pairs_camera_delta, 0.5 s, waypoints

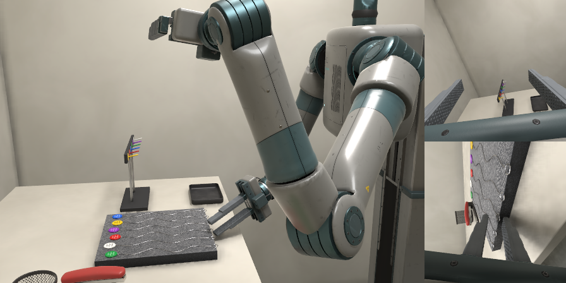R 9 235 1125, -79 49 -36, 42 87 26, 28. L -48 -200 793, -33 -15 93, 94 8 34, 128. Camera 529, -2 -97 -23

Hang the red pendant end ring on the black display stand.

R: position x=+0 y=+0 z=+0 grip=-28 | L: position x=+0 y=+0 z=+0 rotation rx=-0.1 ry=+0.0 rz=+0.0
